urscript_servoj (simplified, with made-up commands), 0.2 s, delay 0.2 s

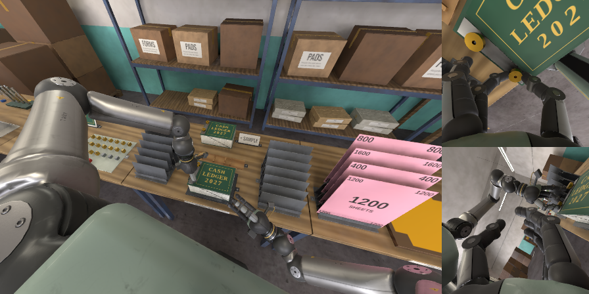R joints 45 29 -126 91 65 37 -143, 344 70 191, 14 90 41, 42 32 -85, 32, tips 0 -27 146, 23 9 146, 0 23 147, -23 23 147. L joints 99 60 -126 120 -63 -10 -164, 408 317 113, 0 1 -100, -64 -77 0, 19, tips 0 19 144, 23 -78 145, 0 -17 147, -23 -79 145. Torso joints 866. Base. Camera 127 34 750, 60 27 -75, 41 -91 0
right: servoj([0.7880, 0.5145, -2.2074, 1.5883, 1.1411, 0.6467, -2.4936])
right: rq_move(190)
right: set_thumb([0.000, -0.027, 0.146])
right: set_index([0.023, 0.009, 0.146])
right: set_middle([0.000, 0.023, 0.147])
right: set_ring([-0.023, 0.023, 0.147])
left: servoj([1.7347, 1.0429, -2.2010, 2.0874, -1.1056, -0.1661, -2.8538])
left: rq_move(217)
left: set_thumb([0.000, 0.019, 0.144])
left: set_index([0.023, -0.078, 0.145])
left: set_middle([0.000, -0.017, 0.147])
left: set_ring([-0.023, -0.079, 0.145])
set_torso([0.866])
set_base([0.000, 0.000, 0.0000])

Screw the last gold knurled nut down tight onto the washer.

right: rq_move(191)
right: set_index([0.023, 0.008, 0.146])
right: set_middle([0.000, 0.023, 0.146])
left: servoj([1.7284, 1.0460, -2.1917, 2.0857, -1.1106, -0.1643, -2.7786])
left: rq_move(212)
left: set_thumb([0.000, 0.021, 0.145])
left: set_index([0.023, -0.079, 0.145])
left: set_middle([0.000, -0.018, 0.147])
set_base([0.000, 0.000, 0.0001])
